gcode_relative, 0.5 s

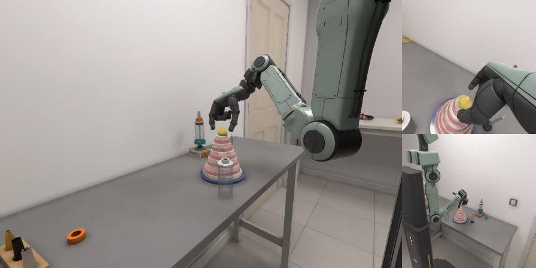R 431 -25 199, -3 29 -96, 99 15 1, 38, tips 20 17 149, 19 95 150, 8 53 89, -13 48 80. Camera -10 541 329, 68 -70 -22, -72 -70 -3

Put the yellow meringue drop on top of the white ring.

G91 G1 X25.8 Y20.7 Z37.3 A-2.6 B-0.2 C0.3 S37.8
